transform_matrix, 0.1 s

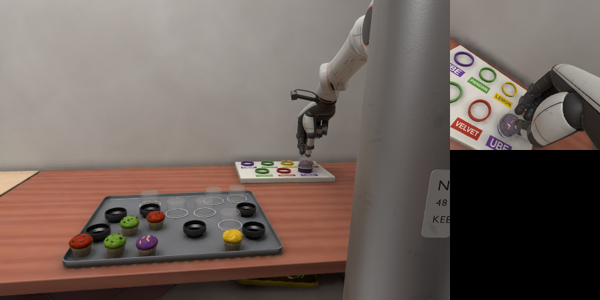R 856 -15 899, 3 0 -100, 100 7 3, 7, tips 21 53 175, 33 81 178, 9 80 177, -14 58 86, -30 57 78. Base. Camera -215 249 1143, 97 2 -22, 3 -100 0
matrix: -0.074 0.997 0.032 0.856 0.997 0.074 0.002 -0.015 0.000 0.032 -0.999 0.899; gripper: 0.007; thumb: 0.021 0.053 0.175; index: 0.033 0.081 0.178; middle: 0.009 0.080 0.177; ring: -0.014 0.058 0.086; little: -0.030 0.057 0.078
base: 0.000 0.000 0.000

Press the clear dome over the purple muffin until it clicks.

matrix: -0.074 0.997 0.025 0.854 0.997 0.074 0.003 -0.014 0.001 0.025 -1.000 0.885; gripper: 0.005; thumb: 0.022 0.053 0.176; index: 0.033 0.079 0.177; ring: -0.015 0.059 0.086; little: -0.029 0.057 0.078
